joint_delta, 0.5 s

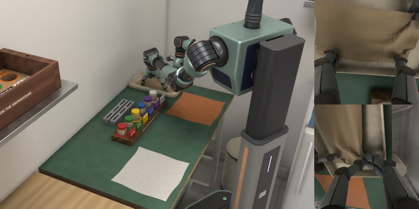R joints 45 -13 47 2 -94 78, 609 -68 36, -8 19 -98, 36 -91 -20, 0, tips 0 -7 146, 12 4 147, -12 6 147. L joints 38 -14 55 0 -83 38, 639 64 23, 16 -21 -97, -86 -52 -3, 126, tips 0 75 145, 12 -74 146, -12 -74 147. Torso joints 757. Base. Camera -906 1147 1106, 69 -49 -54, -57 -82 2

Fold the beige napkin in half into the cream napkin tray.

R503498503467499485500t500523487i500481490m500482491 L498499502496503499500t500498501i500500500m500500500 B500500500
